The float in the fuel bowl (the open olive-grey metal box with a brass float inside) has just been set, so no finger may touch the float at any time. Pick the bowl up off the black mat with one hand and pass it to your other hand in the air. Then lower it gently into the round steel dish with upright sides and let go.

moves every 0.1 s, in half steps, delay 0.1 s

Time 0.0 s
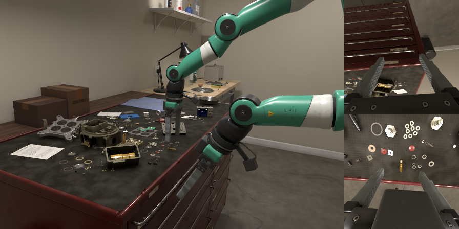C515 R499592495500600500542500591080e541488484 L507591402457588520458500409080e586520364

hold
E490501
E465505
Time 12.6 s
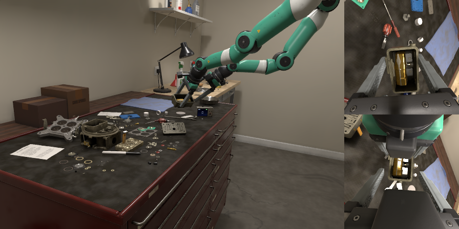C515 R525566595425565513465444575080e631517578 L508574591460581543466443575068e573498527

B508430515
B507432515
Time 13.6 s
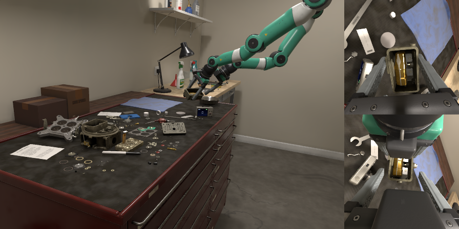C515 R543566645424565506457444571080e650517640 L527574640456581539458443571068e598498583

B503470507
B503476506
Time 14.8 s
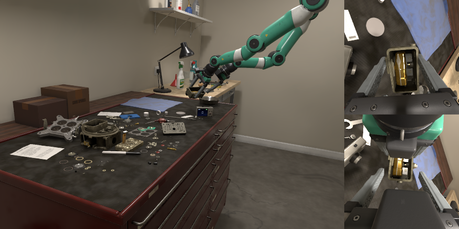C515 R547566658424565503455444570080e654517656 L531574653455581538456443570068e603498598

R468530500
R467528501499498506500
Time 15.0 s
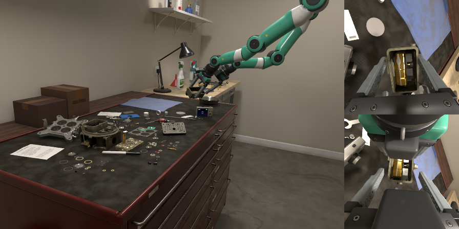C515 R545568658424565503455444570080e652515656 L531574653455581537456443570068e604498597

R471524500
R478518500
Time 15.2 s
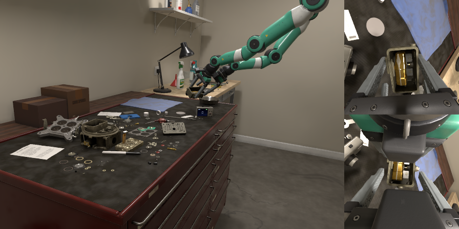C515 R542571658423563503456443570080e648513656 L531574653455581537456443570068e604498597

R486512500500500500460
R493506500500500500460
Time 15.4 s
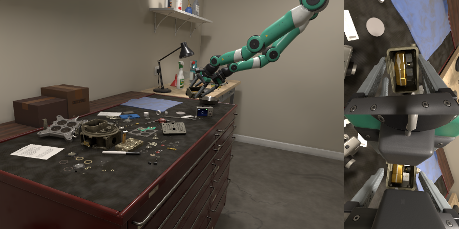C515 R540573658422563502456443570080e645511656 L531574653455581538456443570068e604498597

R496502501500500500460
R498502501500500500460
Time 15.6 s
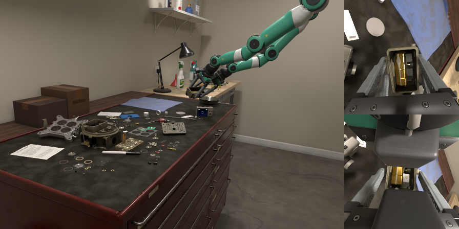C515 R539573658422563502456443570065e643509656 L531574653455581538456443570068e604498597

R498500501500500500490
R500500500500500500490
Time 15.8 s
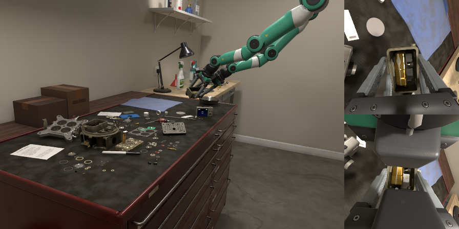C515 R539574658422563502456443570062e643509656 L531574653455581537456443570068e604498598

R500500500500500500490
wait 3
L498500501500500500512
L498498501
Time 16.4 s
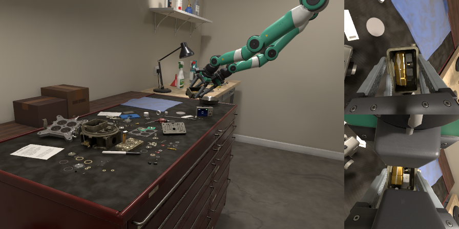C515 R539574658422563502456443570062e643509657 L531574653455581537456443570068e603498598

hold
hold
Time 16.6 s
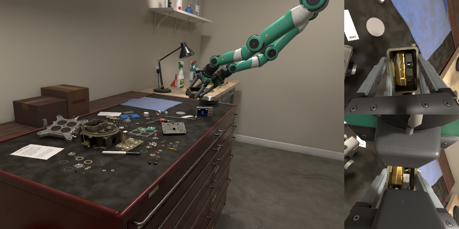C515 R539574658422563502456443570062e643509657 L531574653455581537456443570068e603498598

L500498500
hold
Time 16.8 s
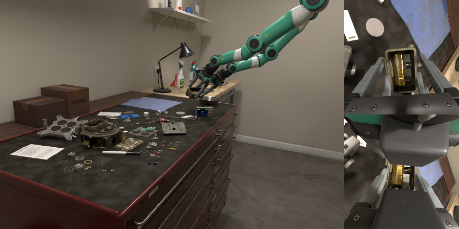C515 R539574658422563502456443570062e643509657 L530574653455581538456443570080e603498598

hold
hold
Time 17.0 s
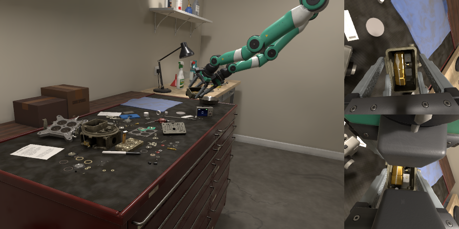C515 R539574658422563502456443570062e642509656 L531574653455581538456443570080e604498597

hold
L502496499
L503492498499498503500
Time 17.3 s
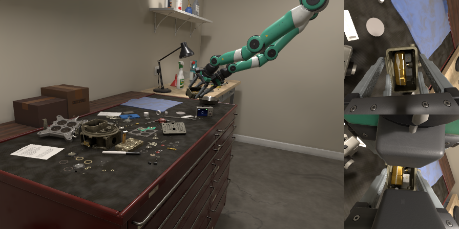C515 R539574658422563502456443570062e642509656 L531574653455581538456443570080e604498597

L505484494501498504500
R501500504500502500500 L509476484501496509500
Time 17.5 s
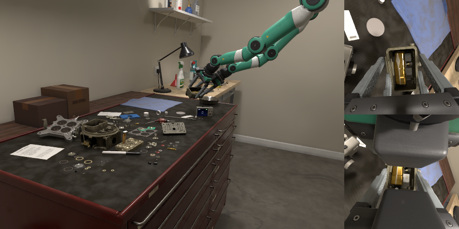C515 R539574658422563502456443570062e642509657 L531573652454581537456443569080e605500597

R502502511 L510468472504496512500
R506504523499506498500 L508462456505494514500
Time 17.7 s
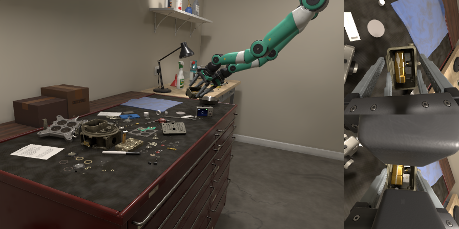C515 R539574659423563502456443570062e642509657 L532571651452579537457442569080e608504595

R512506538499508498500 L503460437507494517500
R520508557496512498500 L498460423508496519500
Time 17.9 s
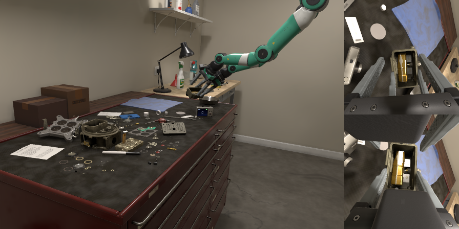C515 R540575662423564504457444571062e643509658 L533566645446576538459438567080e616512588

R528512576495516496500 L499464421508498519500
R536514592495520496500 L498470431507498514500
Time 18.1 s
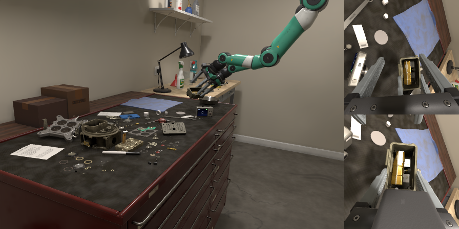C515 R541575666424565505459446573062e644510658 L533564640443572539461435565080e618514585

R544514603495524496500 L498476448505498511500
R552514607495524496500 L497484468503498508500
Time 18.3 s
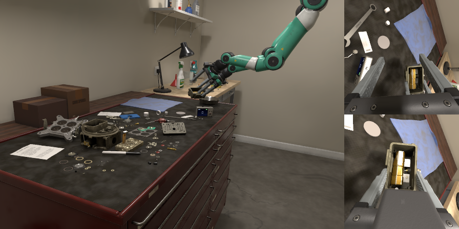C515 R545577674425566509463448576062e646511661 L533561634440569540464432564080e622517580

R556512610495524496500 L500492486
R559512607494524495500 L499498496501500502500
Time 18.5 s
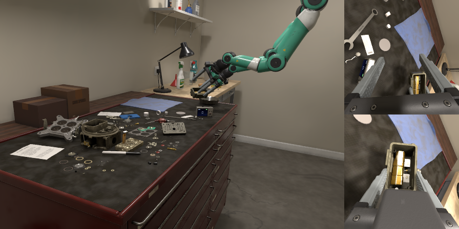C515 R549578684427568513468450580062e649513664 L533560631438568540465431563080e624519578

R564510607495526493500
R564506599495526496500
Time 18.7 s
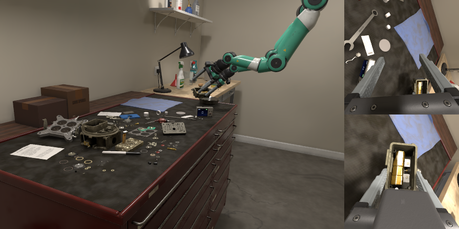C515 R556580696431570518474452584062e654515667 L533560631438567541465430563080e625519578

R563506592496524498500
R557504580496520498500
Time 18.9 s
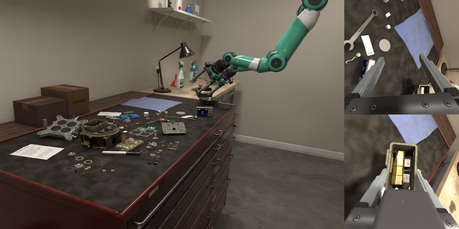C515 R560580702432571521479454586062e655516668 L533560631438567541465430563080e625519578

R550502565496516498500
R537500547499512498500
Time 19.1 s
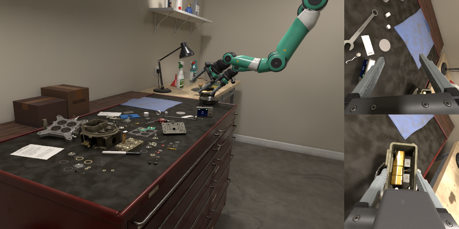C515 R566581709434572524483455588062e658517670 L533560631438567541465430563080e625519578

R527500532499510498500
R515498519500506500500
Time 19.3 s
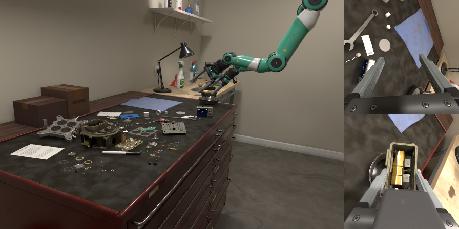C515 R569581713436572526486456589062e660518671 L533560631438567541465430563080e625519578

R507498510
R502498503
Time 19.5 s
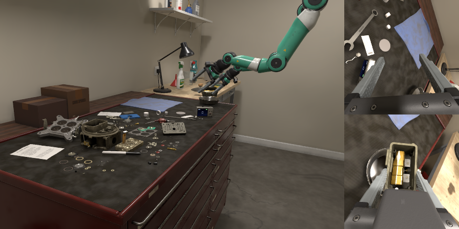C515 R570581715437572527488456589062e661518671 L533560631438567541465430563080e625519578

hold
hold
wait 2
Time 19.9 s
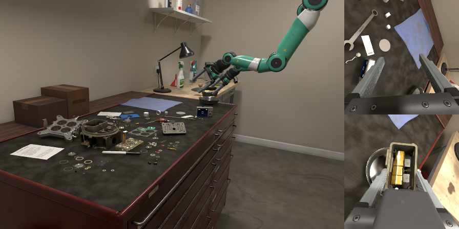C515 R570581715437572527488456589062e661518671 L533560631438567541465430563080e625519578

hold
R498496501
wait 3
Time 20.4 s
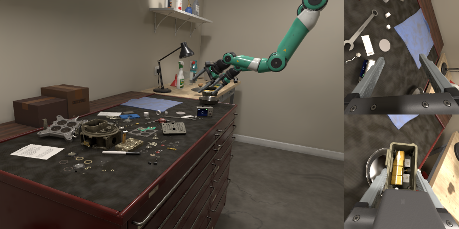C515 R570581715437572527488456589062e661518671 L533560631438567541465430563080e625519578

R500504500
R499510498
R499520498
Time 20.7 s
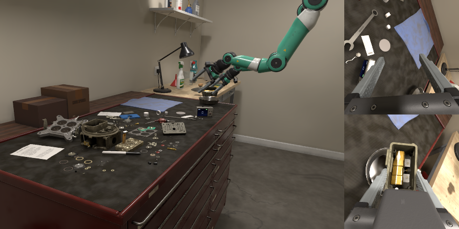C515 R570581715437572527488456589062e661518671 L533560631438567541465430563080e625519578

R499530498499500503500
R500538500
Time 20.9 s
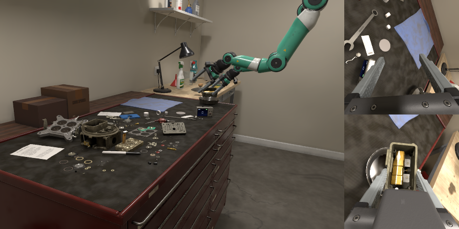C515 R570583715436572527488456589062e660517672 L533560631438567541465430563080e625519578

R503540501
R503532501
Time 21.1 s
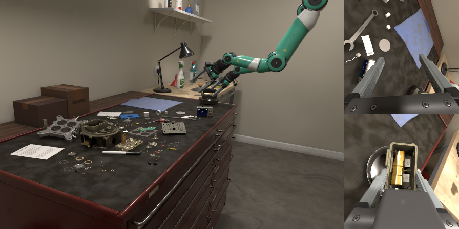C515 R570587715436572527488456589062e658517672 L533560631438567541465430563080e625519578

R503524501
R500518500
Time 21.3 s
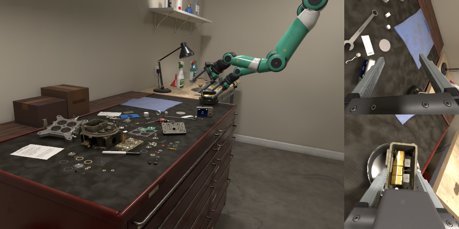C515 R570589715436572527488456589062e658516673 L533560631438567541465430563080e625519578

R500512500
R498506501
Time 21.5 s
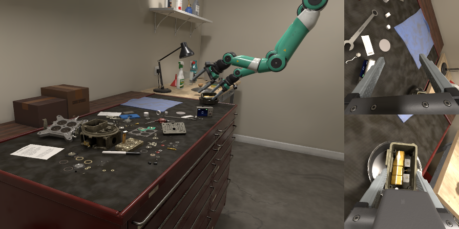C515 R570591715436572527488456589062e656515674 L533560631438567541465430563080e625519578

hold
R500502500
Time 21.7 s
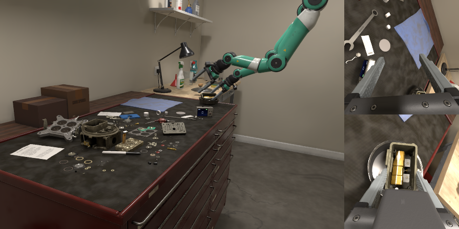C515 R570592715436572527488456589062e655515674 L533560631438567541465430563080e625519578

hold
hold
hold
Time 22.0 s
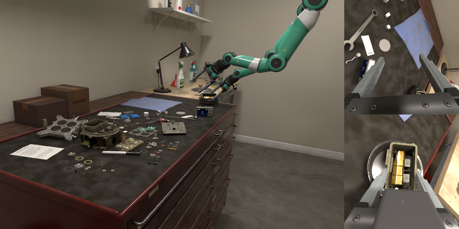C515 R570592715436572527488456589062e655515674 L533560631438567541465430563080e625519578

R500502500500500500518
hold
hold
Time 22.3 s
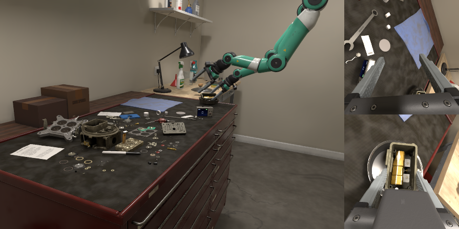C515 R570592715436572527488456589062e655515674 L533560631438567541465430563080e625519578

hold
hold
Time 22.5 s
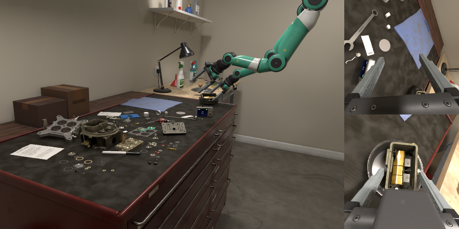C515 R570592715436572527488456589080e655515674 L533560631438567541465430563080e625519578

hold
R502498499
R505494497
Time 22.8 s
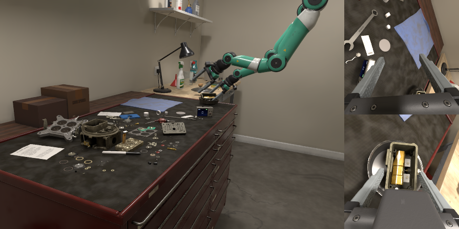C515 R570592715436572527488456589080e655515674 L533560631438567541465430563080e625519578

R511488495
R517482493
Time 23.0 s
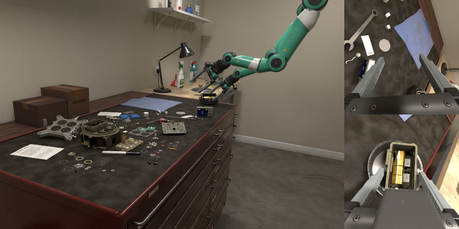C515 R571592715436572527488456589080e656515674 L533560631438567541465430563080e625519578

R525470490501498502500
R533456487
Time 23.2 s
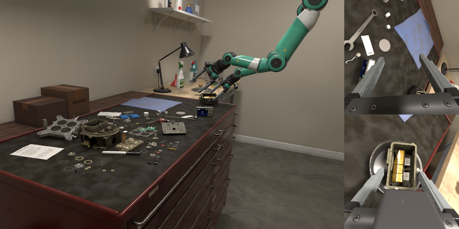C515 R573589714436572527488456589080e661518671 L533560631438567541465430563080e625519578

R536442485501500502500
R536430485501500504500
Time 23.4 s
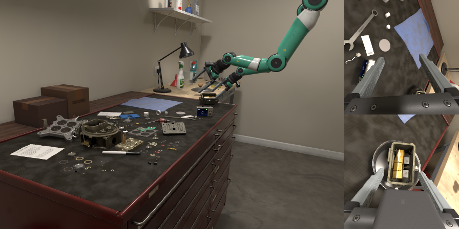C515 R576584712436572527488456589080e667521668 L533560631438567541465430563080e625519578

R536424485502500506500
R534424486
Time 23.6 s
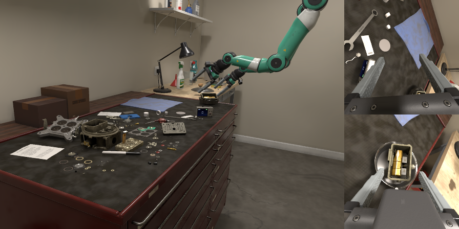C515 R579578711434571527488455589080e672523665 L533560631438567541465430563080e625519578

R531436488502502503500
R523452491502502503500
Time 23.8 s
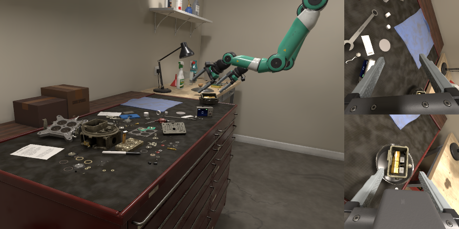C515 R582571710434570528489455588080e676524663 L533560631438567541465430563080e625519578

R514472493
R505486497
